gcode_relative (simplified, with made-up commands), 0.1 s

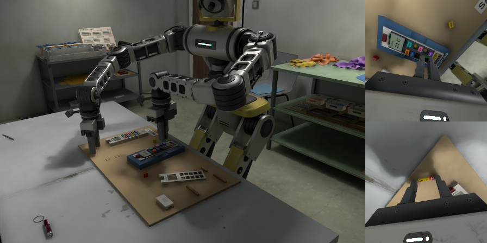R 546 -134 742, 0 0 -100, -62 -79 0, 47. L 353 43 791, 0 1 -100, -97 -25 0, 9. Base. Camera 895 872 1250, -56 -74 -38, -79 61 -2

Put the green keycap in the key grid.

T2 G91 G1 X2.1 Y-2.5 Z-3.3 A0.2 B0.0 C-3.0 S7.9
